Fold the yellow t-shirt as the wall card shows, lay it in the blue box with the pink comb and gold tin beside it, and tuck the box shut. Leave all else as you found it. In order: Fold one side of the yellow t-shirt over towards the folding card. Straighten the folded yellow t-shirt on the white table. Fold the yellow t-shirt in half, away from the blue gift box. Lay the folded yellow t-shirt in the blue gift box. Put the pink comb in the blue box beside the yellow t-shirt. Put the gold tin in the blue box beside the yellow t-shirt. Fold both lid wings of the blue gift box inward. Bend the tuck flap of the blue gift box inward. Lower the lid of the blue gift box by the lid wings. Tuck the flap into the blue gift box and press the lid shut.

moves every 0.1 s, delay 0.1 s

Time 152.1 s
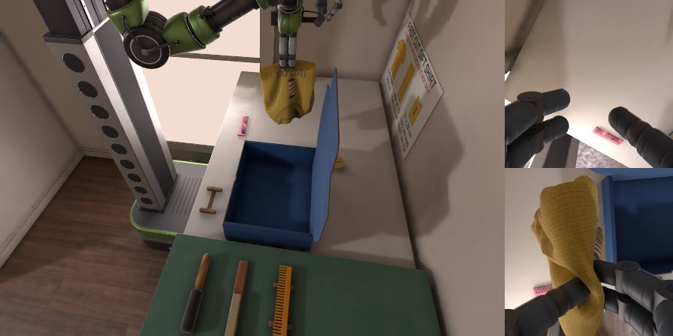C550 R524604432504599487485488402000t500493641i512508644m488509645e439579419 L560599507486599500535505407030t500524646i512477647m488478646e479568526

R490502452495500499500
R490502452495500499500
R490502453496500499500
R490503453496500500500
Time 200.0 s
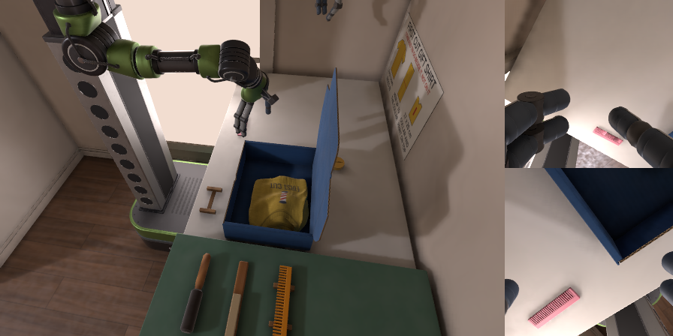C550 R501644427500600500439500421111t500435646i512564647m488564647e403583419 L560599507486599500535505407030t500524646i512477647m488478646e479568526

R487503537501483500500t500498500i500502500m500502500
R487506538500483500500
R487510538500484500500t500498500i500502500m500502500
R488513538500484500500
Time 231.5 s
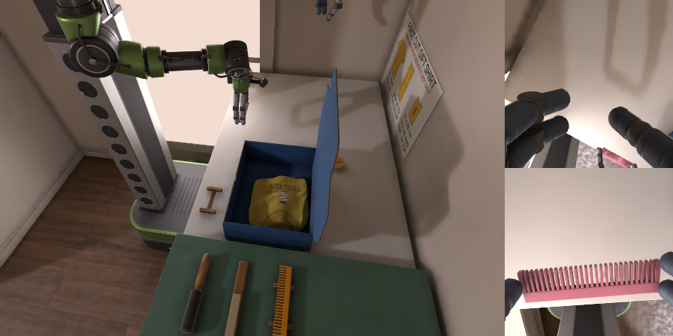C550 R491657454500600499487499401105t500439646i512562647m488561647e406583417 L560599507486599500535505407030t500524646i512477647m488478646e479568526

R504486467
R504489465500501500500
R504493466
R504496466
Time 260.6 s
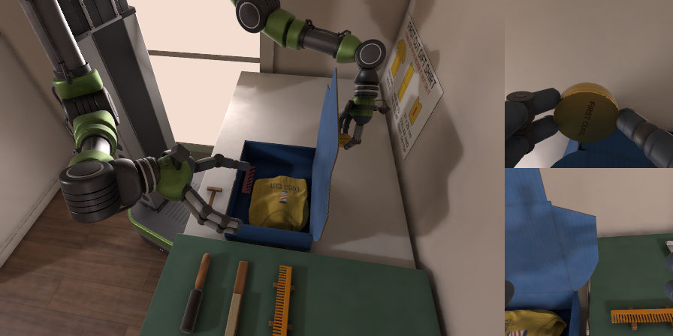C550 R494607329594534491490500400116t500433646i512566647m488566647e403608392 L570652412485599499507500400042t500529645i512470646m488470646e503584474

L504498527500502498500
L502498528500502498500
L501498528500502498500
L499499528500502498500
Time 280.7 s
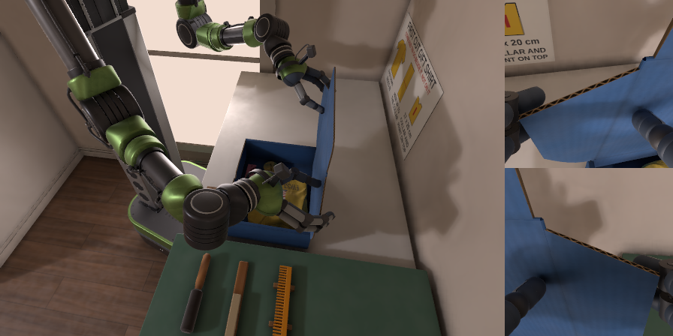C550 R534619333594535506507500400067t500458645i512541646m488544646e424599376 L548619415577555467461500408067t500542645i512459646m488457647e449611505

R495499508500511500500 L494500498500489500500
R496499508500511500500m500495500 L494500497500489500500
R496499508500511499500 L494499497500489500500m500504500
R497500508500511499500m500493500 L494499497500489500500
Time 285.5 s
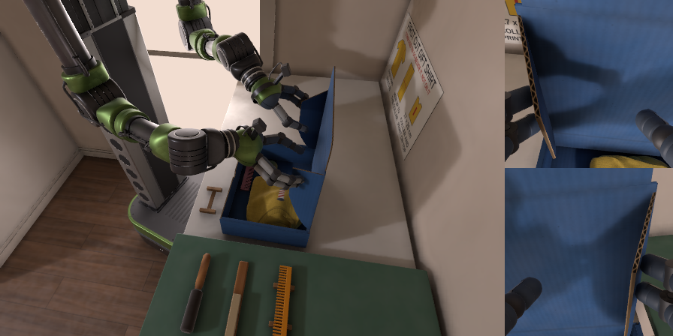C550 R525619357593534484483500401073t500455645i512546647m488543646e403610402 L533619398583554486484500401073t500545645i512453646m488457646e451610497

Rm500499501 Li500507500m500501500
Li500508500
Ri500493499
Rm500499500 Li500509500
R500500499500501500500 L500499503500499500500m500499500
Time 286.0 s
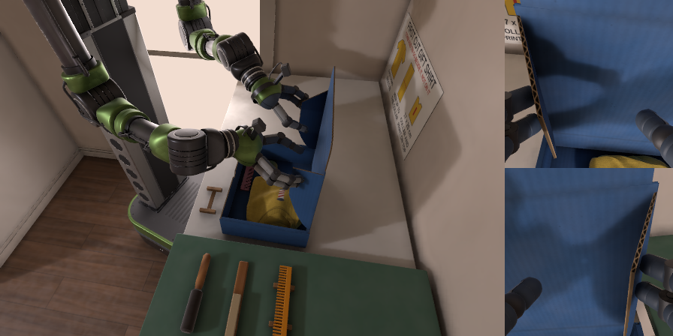C550 R525619357593534484483500401072t500455645i512546647m488543647e403610402 L533619398583554486483500401073t500545645i512453647m488457646e451610497

R499500495500502500500i500493500m500500499 L501499507500498500500i500509500
R499499491500503500500m500501500 L502499510500497500500m500498500
R498499489500504500500m500502500 L503500512500496500500
R499499488500504500500 L504500513500496500500
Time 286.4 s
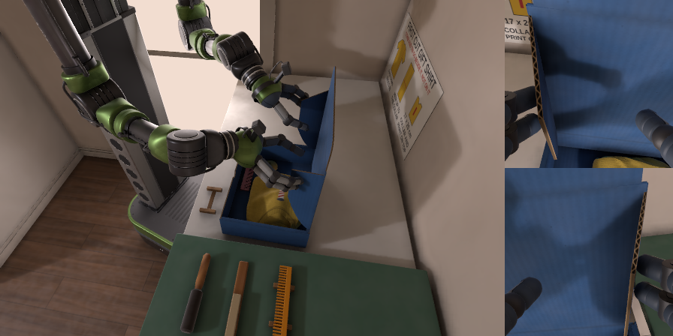C550 R524619354592534481480500402071t500455645i512543647m488543647e404610402 L534619400583554488486500401072t500545645i512457647m488456646e451610498

R500500488500504500500i500496500 L505500513500496500500
R502500488499503500500i500497500 L506500513500496500500i500504500
R502500488499503500500i500498500 L506500512i500503500
R503499488500503500500t500499500i500499500m500501500 L507500512500497500500t500501500i500501500
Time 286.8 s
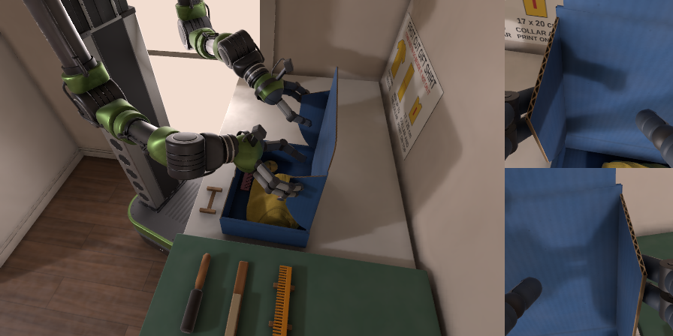C550 R525619350591534477476500403071t500455645i512542647m488544647e405610401 L536619404584554492491500400071t500545645i512459647m488456646e450610500

R502499488500503500500i500500499 L507499512500497500500
R502499491i500501500 L506499510i500499500
L503499507500498500500i500497500
R500499498i500502500 Li500496500
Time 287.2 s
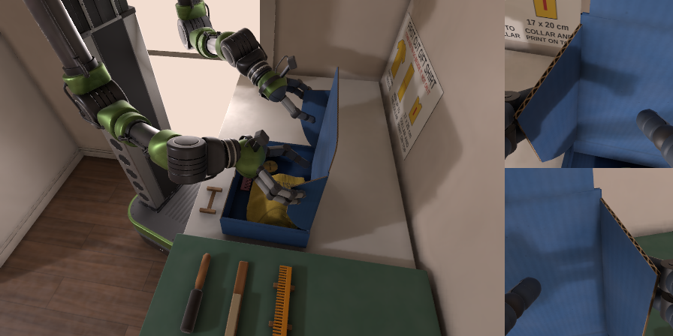C550 R526619346591534475474500404072t500454645i512542646m488545647e406609400 L538619408584554494493500400072t500546645i512459647m488455646e450611501

Ri500502500
Ri500502500
hold
R499499502 L499499500i500499500
R498499507 L496499497500502500500
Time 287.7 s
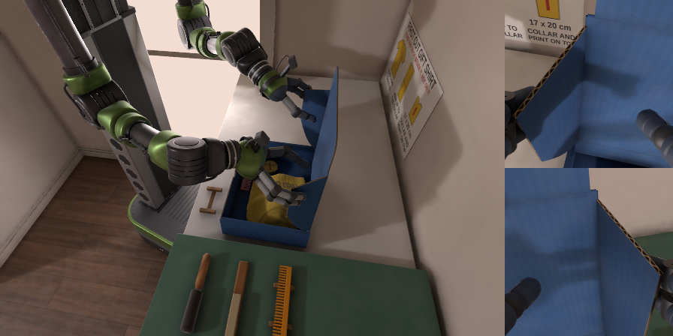C550 R526619346591534475473500404073t500454645i512544646m488545647e406609399 L538619408584554495494500400074t500546645i512456647m488455646e450610501

R496499512 L492499493500503500500
R495499515500499500500 L489499491500504500500
R494499516m500498500 L488499490500504500500m500502500
R494499516500498500500 L488499489500504500500
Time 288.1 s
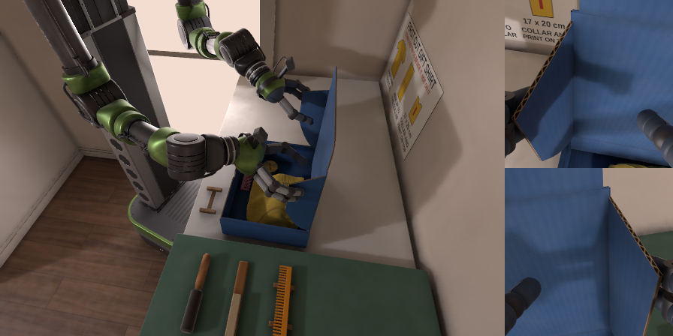C550 R525619349591534475474500403074t500454645i512545646m488546647e404610401 L536619405583554492491500400075t500546645i512455647m488454647e450610500

R494499516 L488499489500505500500i500499500
R493500512500498499500 L489500493500505500500
R491501509 L489501498500505500500
R488503505500498499500i500499500 L487503503500505500500
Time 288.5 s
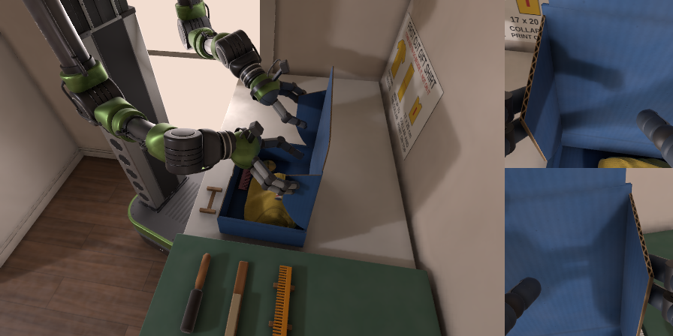C550 R523619353591534477476500403075t500454645i512546646m488546647e402610404 L532619402583555488485500401076t500546645i512453647m488454647e450610500

R486504505499498499500m500497499 L485504505499506500500m500503500
R484506504499498499500i500498500 L482506506499508500500i500502499
R482507505499497498500 L480507507500509500500
R481508504500497498500 L478509508500510500500i500503500m500503500
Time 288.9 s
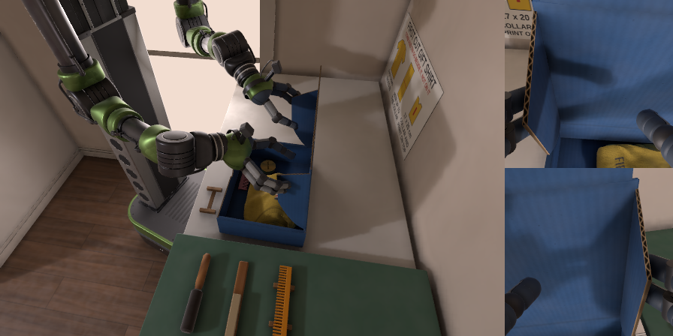C550 R517621354592533479478500402075t500454645i512547646m488545646e398611406 L526621403582554480477500403075t500546645i512453646m488454647e447611506

R480510505500497498500t500499500m500498500 L478510508500511500500t500501500
R479512505500497497500 L478512508500512499500
R479513505499497497500 L478512508499513499500
R480513504499496496500i500498501m500499501 L478513509499513498500
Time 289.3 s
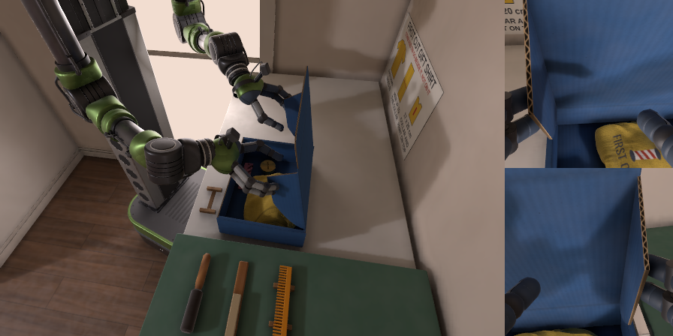C550 R511625356594530483482500402075t500453645i512546646m488545646e394611410 L519625405579554469464500407075t500547645i512453646m488456647e443611514

R481513504499496496500i500498501 L478513509499514498500i500503500m500499500
R481514504500496496500i500497500m500501500 L479514509499514498500m500498500
R481516504500496496500m500502500 L480516508499514498500
R482516503499496496500i500500499 L481517508498514497500i500499500m500498500
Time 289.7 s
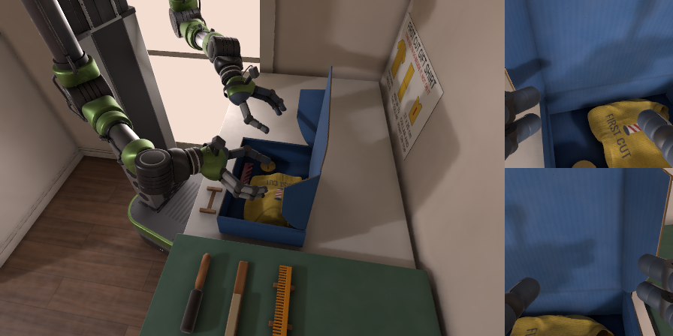C550 R505629357596526487486500401074t500453645i512545647m488545647e393611411 L513629407574552458451500413074t500547645i512456646m488455647e439610520

R484516503499497496500i500502500 L483517508497513496500
R489511503 L488511506497509496500
hold
Li500499500
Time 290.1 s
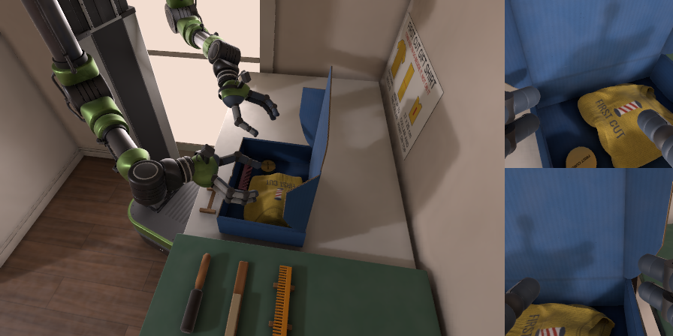C550 R501634358597522490489500401075t500453645i512546647m488546647e391611413 L508634409570548447440500420075t500547645i512455646m488454647e435608526

hold
L499500501
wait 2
R500492502500500502500 L500498502500499500500t500503500i500497500m500497500
R501486504501501504500 L500498502499498500500t500504500i500496500m500496500
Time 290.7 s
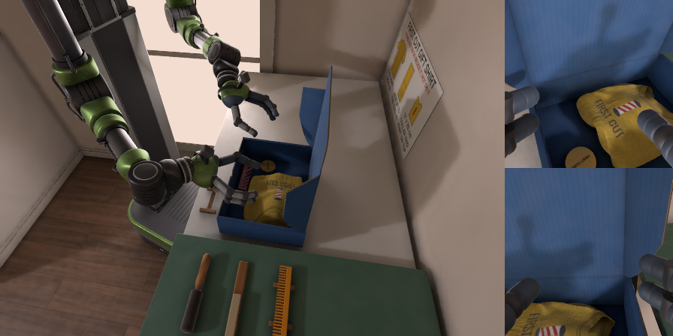C550 R500634358597522490489500401075t500453645i512546647m488546647e391611413 L507634409570547447439500421076t500547645i512454646m488454647e434608527

R502480505501501506500 L501497502499496499500t500505500i500496500m500496500
R503477506501502506500 L501497502499495499500i500497500m500497500
R504474506501502507500 L502496503500495498500t500504500i500496500m500496500
R504473507501502507500 L502496503500495499500t500504500i500496500m500496500
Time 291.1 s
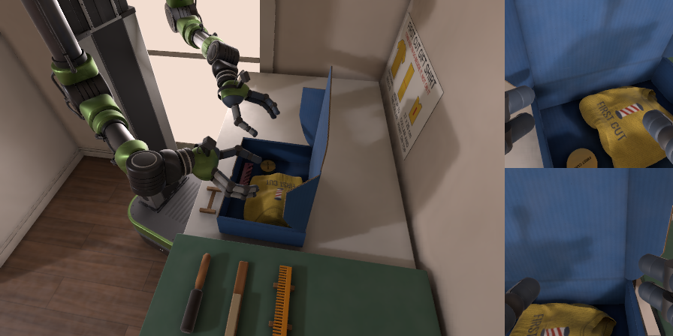C550 R501629359596527489488500401075t500453645i512546647m488546647e390611414 L508634410572546449442500418084t500551645i512450646m488450647e435608528

R505472507501502508500 L503496502499494499500t500504500i500495500m500495500
R506472507501502508500 L503496501499494499500t500504500i500496500
R507471507502502509500 L504496501499493498500t500504500i500496500m500496500
R508471508502502509500 L505496501499493498500t500504500i500496500m500496500
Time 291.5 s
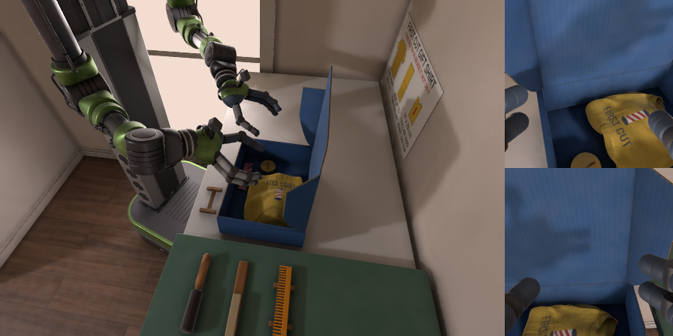C550 R503620361592536487486500401075t500453645i512546647m488546647e391611414 L509632410576545453448500415094t500556646i512445647m488445647e435608528

R509470509502502509500 L506497501499493498500t500504500i500496500m500495500
R510470509502502510500 L507496501499493498500t500504500i500496500m500496500
R510470509502503510500 L507496501499493498500t500504500i500496500m500496500
R511470509501503510500 L508495500499493498500t500504500i500496500m500496500
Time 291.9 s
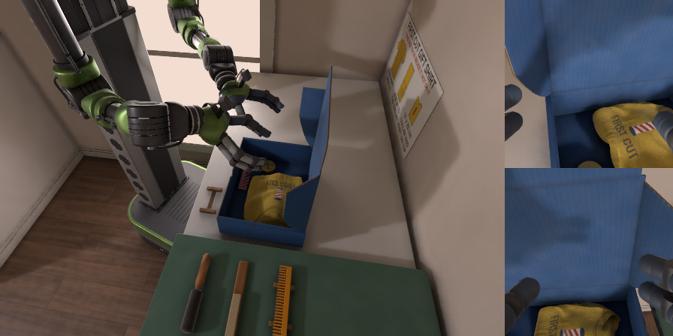C550 R507610364586548485483501402075t500453645i512546647m488546647e395611409 L512631411581543460456501410104t500561646i512440647m488440647e437609526

R512470510501502510500 L509496499499493499500t500504500i500496500m500496500
R513470510500500510500 L510497499499492499500t500504500i500495500m500496500
R515470510500498510500 L510498499499492498500t500504500i500496500m500496500
R518469510499497510500 L510497499499492498500t500504500i500496500m500496500
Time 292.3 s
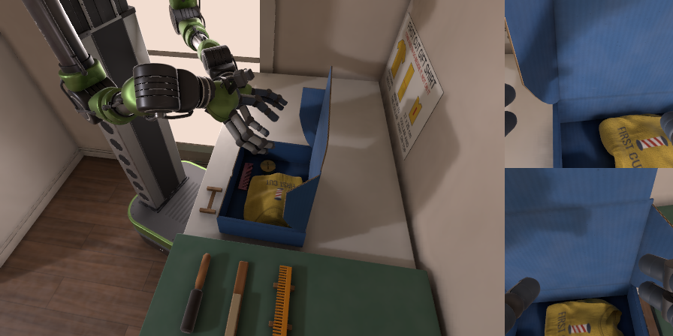C550 R510601366581557484480499402075t500453645i512546647m488546647e401610404 L515630411584542466462500407113t500566646i512436647m488436647e438609524

R521468510498497509500 L511497499500492498500t500503500i500497500m500496500
R524468510498496509500 L511497498500492498500t500502500m500498500
R526469510498496509500 L511498498499492498500i500499500
R527470510498496509500 L511498498499492498500
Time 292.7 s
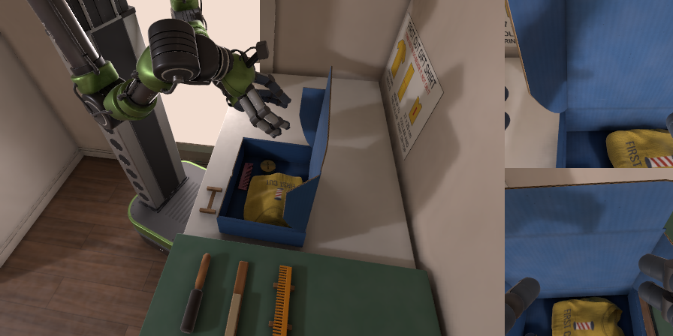C550 R518590370573566485485495401075t500453645i512546647m488546647e419606395 L519629410589539475472501404123t500570645i512431647m488431647e441610520

R528472508498496509500 L512499498499493498500
R528475507498497509500 L512499497499494498500
R528478506499497508500 L512499497499495498500
R527482505499497508500 L513499497499495497500
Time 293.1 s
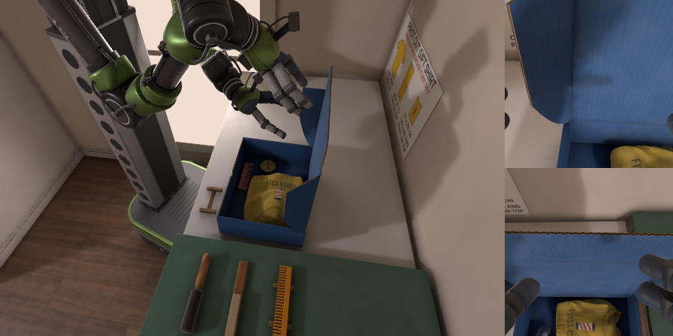C550 R527581373566574487490491401075t500453645i512546647m488546647e435598390 L523629409591537482480500402123t500570645i512431647m488431647e443610516

R526487503498496508500 L514499496500496497500
R525491501498497508500 L515500496500496497500
R526497499 L516500495500497498500
R527502497 L516500495499497498500
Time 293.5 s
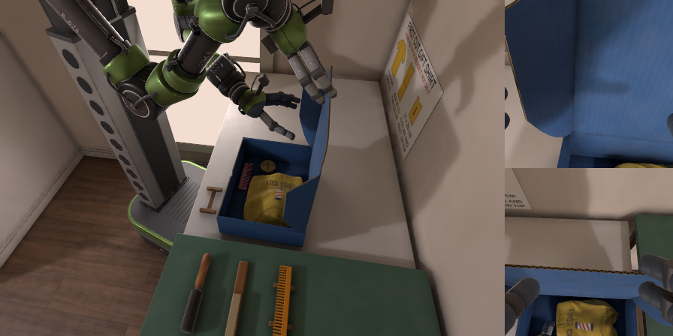C550 R537577373560579487494489401075t500453645i512546647m488546647e447591388 L529629408593534486485500401123t500570645i512431647m488431647e444611511

R526507496500499500500 L515499495499497498500
R523510495 L515499495499497497500
R516513496 L514499495500497498500
R509515498 L514499495500497498500
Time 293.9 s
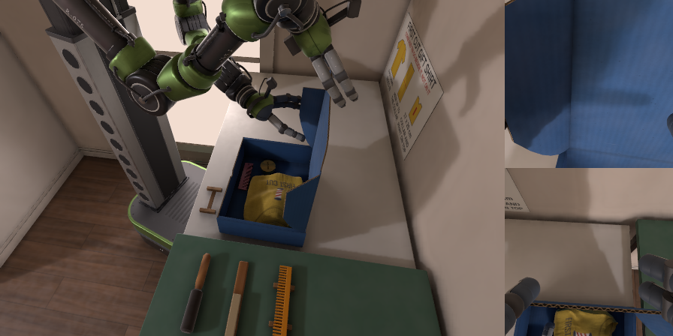C550 R545580372559580488495489401075t500453645i512546647m488546647e450588387 L534629406594531489489500401123t500570645i512431647m488431647e446611507

R502516500 L513499495500497498500
R498517501 L511500496
R497512501 L507499497
L503500499
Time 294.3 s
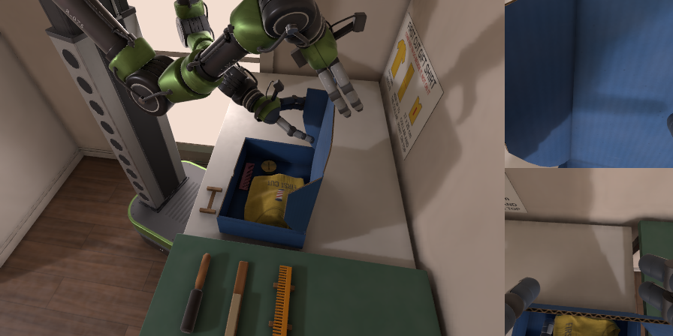C550 R547586372559580488495489401075t500453645i512546647m488546647e448590388 L539629405595530492492500400123t500570645i512430647m488431647e448611504

R498502500
hold
hold
hold
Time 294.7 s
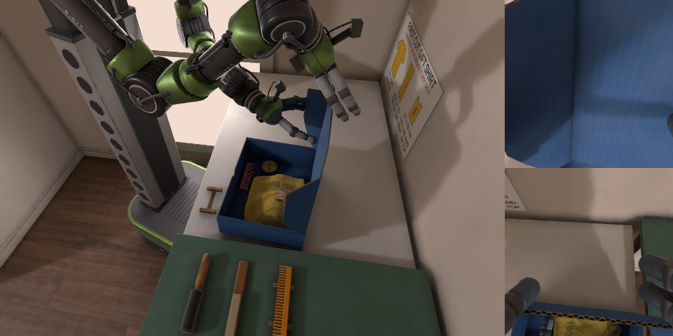C550 R547587372559580488495489401075t500453645i512546647m488546647e448590388 L539629404595530492492500400123t500570645i512430646m488431647e448611503

Li500502501
hold
Rt500500501
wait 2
R492502502
R485505503 Li500503501
R480506504
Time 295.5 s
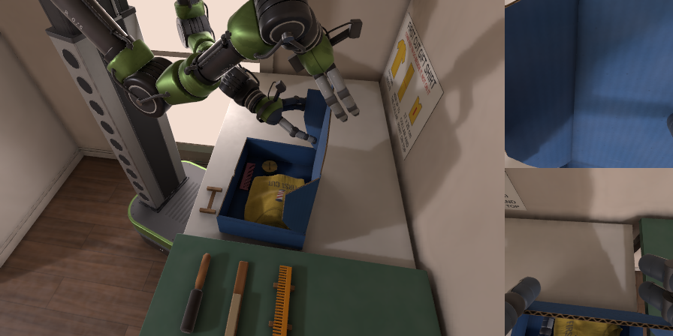C550 R545587372559580488495489401075t500454646i512546647m488546647e446591388 L539629404595530492492500400123t500570645i512430646m488431647e448611503

R479506504
R479506504t500499499 L500499500500500499500
R480507504
R481510504 Li500504501
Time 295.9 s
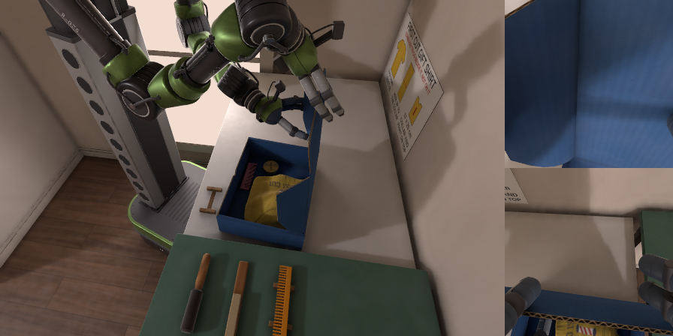C550 R539588373559580489495490401075t500454646i512546647m488546647e443594389 L539629405595529492492500400123t500570645i512430646m488431647e448611503

R481512505t500498500
R483514505
R485515504
R491512502
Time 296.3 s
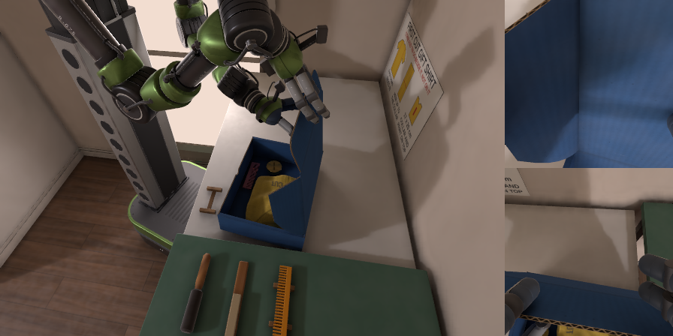C550 R532590374560580489495490401076t500453645i512546647m488546647e437598391 L539629405595529492492500400123t500571645i512431647m488431647e448611504

R495510501
hold
Rt500500501
hold
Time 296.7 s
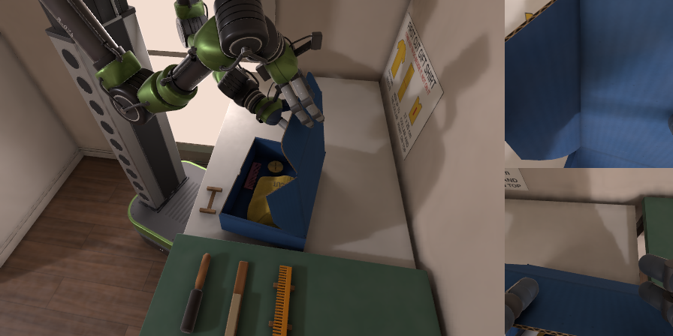C550 R532593374559580489495490401076t500452645i512546647m488546647e435599392 L539629404595529492491500400123t500571645i512432647m488431647e448611504

Li500501501
Lt500498501i500501500
Li500501500
Li500500499
R501500500499500500500 Li500499500
R506499499499501499500
